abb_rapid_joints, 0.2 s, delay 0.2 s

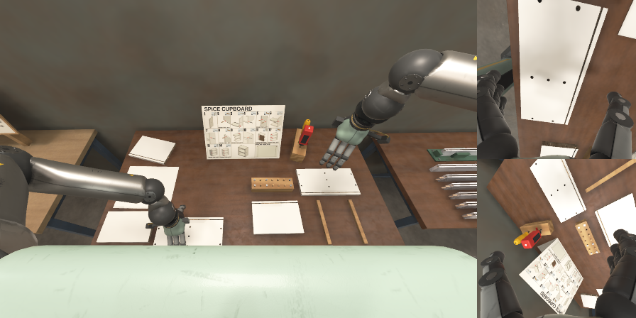R joints 109 64 -112 119 -77 -9 -10, 505 -348 364, 25 -8 -97, -86 43 -26, 126, tips 0 -92 134, 23 90 136, 0 90 136, -23 90 136. L joints 67 49 -124 121 -50 -37 -22, 269 236 85, -2 1 -100, 100 9 -2, 126, tips 0 91 135, 23 -89 137, 0 -89 137, -23 -89 137. Torso joints 923. Base. Head 0 57. Camera 124 -1 855, 54 0 -84, 0 -100 0
T_ROB_R: MoveAbsJ [109.1,64.0,-112.0,119.2,-76.9,-9.4,-9.9], vmax, fine, tool0;
T_ROB_R: g_MoveTo 126.1;
T_ROB_R: Set_thumb [0.0,-92.1,134.3];
T_ROB_R: Set_index [23.0,90.1,136.1];
T_ROB_R: Set_middle [0.0,90.4,135.9];
T_ROB_R: Set_ring [-23.0,90.1,136.1];
T_ROB_L: MoveAbsJ [67.3,49.3,-124.3,121.0,-50.0,-36.9,-22.0], vmax, fine, tool0;
T_ROB_L: g_MoveTo 126.1;
T_ROB_L: Set_thumb [0.0,90.5,135.3];
T_ROB_L: Set_index [23.0,-88.7,137.1];
T_ROB_L: Set_middle [0.0,-88.9,136.8];
T_ROB_L: Set_ring [-23.0,-88.9,137.2];
Set_torso [922.5];
Set_base [0.0,0.0,0.0];
Set_head [0.0,57.3];

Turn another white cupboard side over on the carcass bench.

T_ROB_R: MoveAbsJ [109.2,64.0,-112.0,119.2,-76.9,-9.4,-9.9], vmax, fine, tool0;
T_ROB_R: Set_thumb [0.0,-92.6,133.5];
T_ROB_R: Set_index [23.0,90.7,136.0];
T_ROB_R: Set_middle [0.0,89.9,136.2];
T_ROB_R: Set_ring [-23.0,90.6,135.5];
T_ROB_L: MoveAbsJ [65.9,48.5,-123.9,122.8,-50.4,-38.9,-25.2], vmax, fine, tool0;
T_ROB_L: Set_thumb [0.0,90.4,134.7];
T_ROB_L: Set_index [23.0,-88.5,137.6];
T_ROB_L: Set_middle [0.0,-89.0,136.7];
T_ROB_L: Set_ring [-23.0,-88.4,136.6];
Set_base [0.0,0.2,0.0];
